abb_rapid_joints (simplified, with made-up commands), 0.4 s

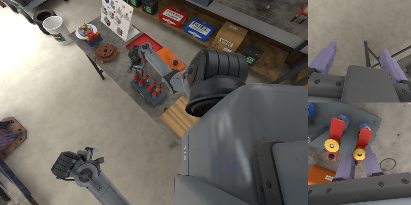R joints 7 23 50 61 -54 -79 101, 331 -630 173, 0 -1 -100, 98 -19 0, 25. L joints 18 -7 -37 86 21 -106 17, 463 -8 301, 0 0 -100, 0 -100 0, 94. Torso joints 772. Base. Head -85 68. Camera 165 -57 1020, 3 -37 -93, -100 -9 0
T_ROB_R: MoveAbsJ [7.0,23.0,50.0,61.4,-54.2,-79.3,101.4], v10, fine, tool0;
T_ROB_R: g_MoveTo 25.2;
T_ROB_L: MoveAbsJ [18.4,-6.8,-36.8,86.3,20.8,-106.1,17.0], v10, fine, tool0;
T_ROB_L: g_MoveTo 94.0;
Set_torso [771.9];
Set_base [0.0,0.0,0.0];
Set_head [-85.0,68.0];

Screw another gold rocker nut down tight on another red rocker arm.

T_ROB_R: MoveAbsJ [7.1,23.1,49.9,61.3,-54.1,-79.3,101.4], v10, fine, tool0;
T_ROB_R: g_MoveTo 40.2;
